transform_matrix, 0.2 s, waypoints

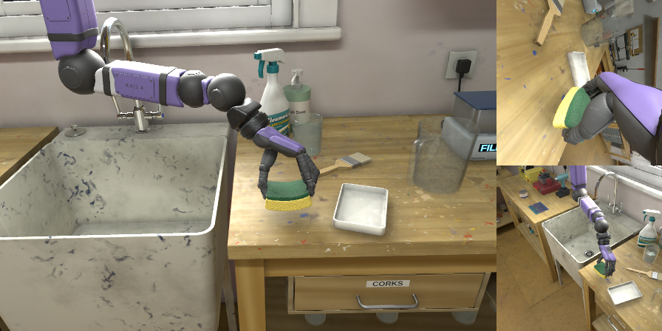R 410 -161 60, 2 -48 -88, 100 7 -1, 75, tips 16 2 122, 21 95 122, 3 90 123, -13 88 119, -28 87 105. Base. Camera 343 -841 488, -2 88 -47, 100 0 -4
matrix: -0.063 0.998 0.024 0.410 0.877 0.067 -0.476 -0.161 -0.477 -0.009 -0.879 0.060; gripper: 0.075; thumb: 0.016 0.002 0.122; index: 0.021 0.095 0.122; middle: 0.003 0.090 0.123; ring: -0.013 0.088 0.119; little: -0.028 0.087 0.105
base: 0.000 0.000 0.000

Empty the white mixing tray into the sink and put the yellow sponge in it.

matrix: -0.215 0.971 0.106 0.433 0.853 0.239 -0.465 -0.159 -0.477 -0.009 -0.879 0.062; gripper: 0.060; thumb: 0.015 0.008 0.122; index: 0.021 0.093 0.122; middle: 0.004 0.088 0.123; ring: -0.013 0.087 0.119
